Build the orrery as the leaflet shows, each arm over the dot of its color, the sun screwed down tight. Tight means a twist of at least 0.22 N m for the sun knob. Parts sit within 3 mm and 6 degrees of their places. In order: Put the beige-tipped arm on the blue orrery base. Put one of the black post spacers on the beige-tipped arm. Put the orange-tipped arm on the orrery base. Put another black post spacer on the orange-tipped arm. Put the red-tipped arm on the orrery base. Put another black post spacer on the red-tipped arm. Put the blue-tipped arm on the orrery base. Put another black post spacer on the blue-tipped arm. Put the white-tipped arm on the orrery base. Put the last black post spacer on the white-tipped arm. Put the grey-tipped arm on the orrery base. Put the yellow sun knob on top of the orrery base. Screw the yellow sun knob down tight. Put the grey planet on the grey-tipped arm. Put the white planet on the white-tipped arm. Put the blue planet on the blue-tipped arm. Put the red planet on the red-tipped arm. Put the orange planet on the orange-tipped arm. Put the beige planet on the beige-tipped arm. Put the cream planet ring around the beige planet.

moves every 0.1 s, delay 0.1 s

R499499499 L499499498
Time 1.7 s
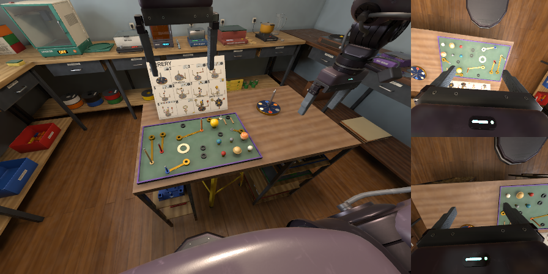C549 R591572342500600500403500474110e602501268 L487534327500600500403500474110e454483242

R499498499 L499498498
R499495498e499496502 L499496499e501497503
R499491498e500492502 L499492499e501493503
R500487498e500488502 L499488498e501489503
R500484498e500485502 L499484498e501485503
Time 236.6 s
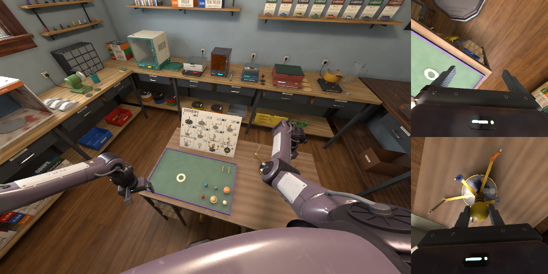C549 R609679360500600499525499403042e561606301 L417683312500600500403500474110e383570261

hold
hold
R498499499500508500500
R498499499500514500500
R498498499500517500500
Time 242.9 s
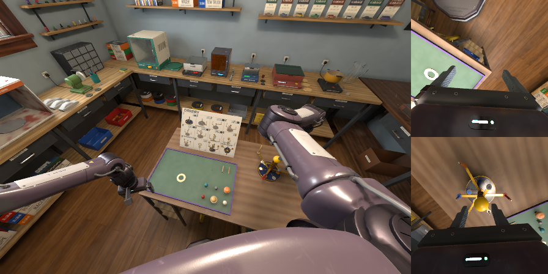C549 R609666360500600500436500423055e552569321 L417683312500600500403500474110e384570261

R500499499
hold
Re502505499
Re500513497
Re498519495
Re500520495
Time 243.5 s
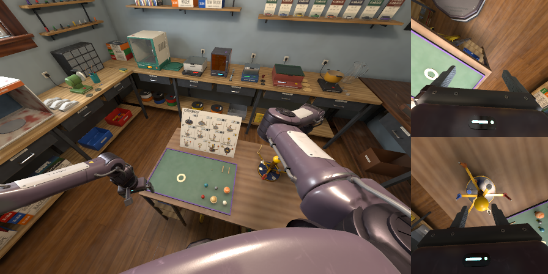C549 R609666360500600500436500423055e551574320 L417683312500600500403500474110e384570261

Re501519494
Re503517494
hold
hold
hold
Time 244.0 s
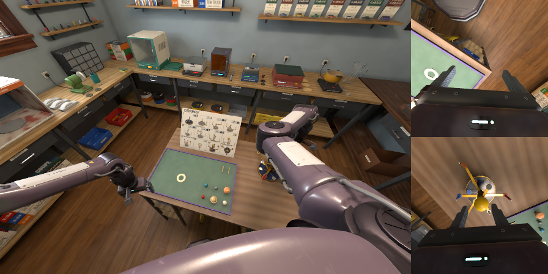C549 R609666360500600499436500423055e551581318 L417683312500600500403500474110e384570261

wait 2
R500499500501498500500
R502499502502494499500e502505499
R505498503502490498500
R506497506503486497500e501507497
R507497509504481496500e500509496
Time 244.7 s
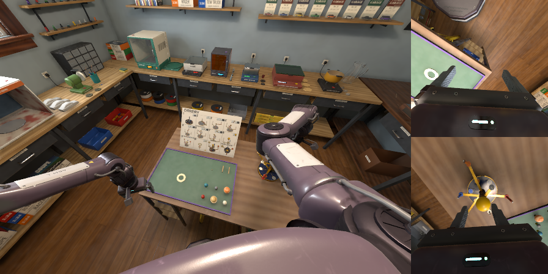C549 R611665362503600503448504415055e551583317 L417683312500600500403500474110e384570261

R506497511504476496500e500510495
R504496513505471495500e500512495
R502495515505467494500e498513493
R499496517505463493500e499515492
R494496518504458493500e499516491
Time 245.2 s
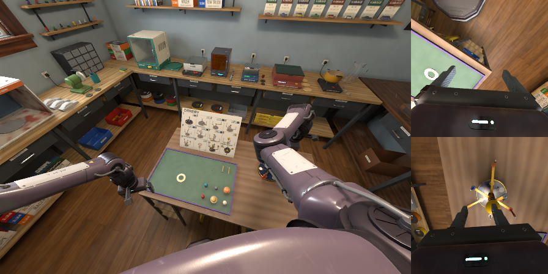C549 R613664370508599513497513401055e550590313 L417683312500600500403500474110e384570261

R489497518503454493500e499518490
R483499518503450492500e498519488
R477501517502446490500e497522484
R473502514501445489500e498525480
R471504509500448489500e499528476
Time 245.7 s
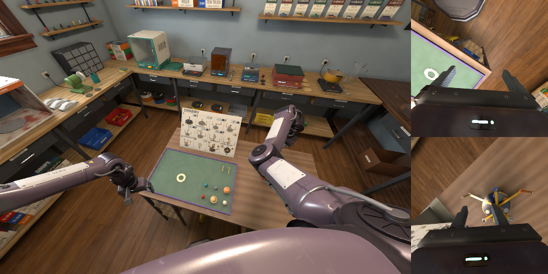C549 R604664380505597524580510441055e549602305 L417683312500600500403500474110e384570260

R469504505500454489500e499529472
R465504501500460490500e499529468
R458504496499465490500e500528465
R449506490498469491500e501526462
R440509482497472494500e502523460
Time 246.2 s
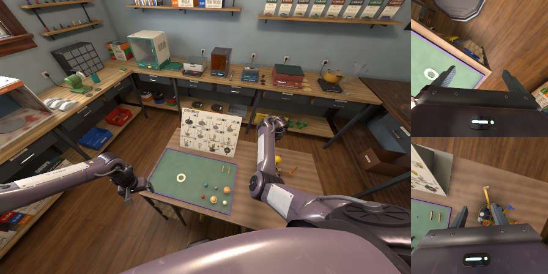C549 R580667381505597524596489524055e550618286 L417683312500600500403500474110e384570261

R434512473496474496500e501519460
R431514464494475497500e501516461
R432515456493476498500e501513463
R435514450493478499500e501510465
R440512447493480500500e500507468
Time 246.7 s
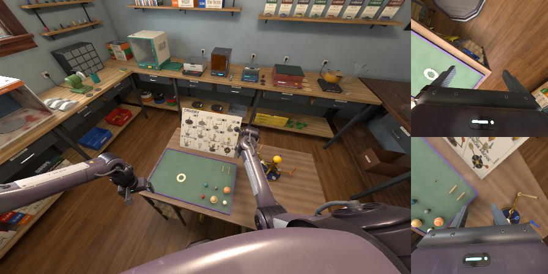C549 R543676360502599514573489567055e553627263 L417683312500600500403500474110e384570261

R448509447493483500500e500504472
R457507451493485500500e500502476
R466504457494488501500
R474502464495491501500
R482501474497493501500
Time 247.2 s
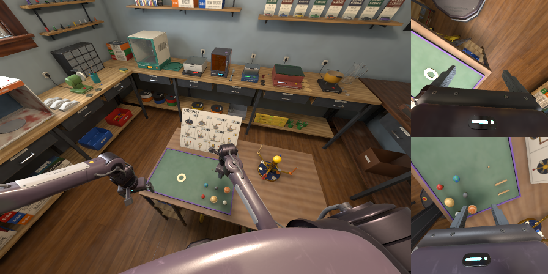C549 R521680336500600502553498585055e554629250 L417683312500600500403500474110e384570261

R490500484498496501500
R496500493
R499499498500500500500
R501499500
hold
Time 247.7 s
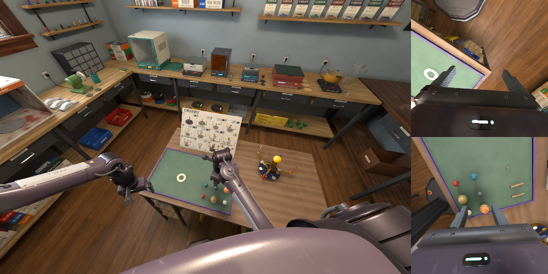C549 R517680330500600500548500588055e555629248 L417683312500600500403500474110e384570261

hold
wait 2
R502500500
hold
hold
R501501499
